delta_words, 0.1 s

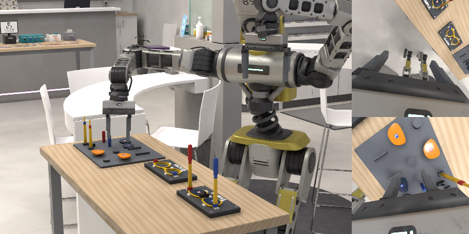R -202 531 1965, -2 97 -25, -99 -5 -15, 56. L 253 272 1651, 0 100 0, -86 0 50, 110. Camera 583, 0 23 97, 100 0 0

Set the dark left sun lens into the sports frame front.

R right 20 away 24 tipaway 9 L right 0 tipaway 0
